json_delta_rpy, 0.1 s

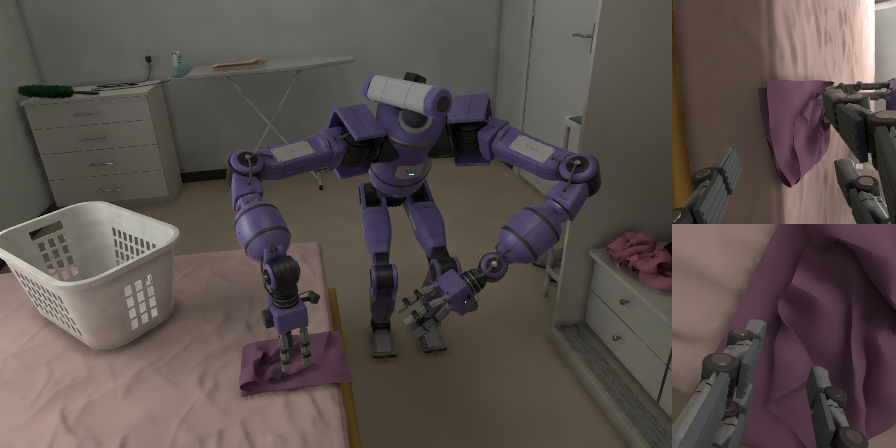R 636 -425 510, 0 0 -100, -95 -31 1, 40. L 631 -108 565, 16 -87 -46, 17 -44 88, 70. Camera 1687 -349 1375, -90 5 -43, 9 99 -7

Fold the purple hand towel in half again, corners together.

{"right": {"position": {"x": 0.0, "y": -0.2, "z": -9.4}}}
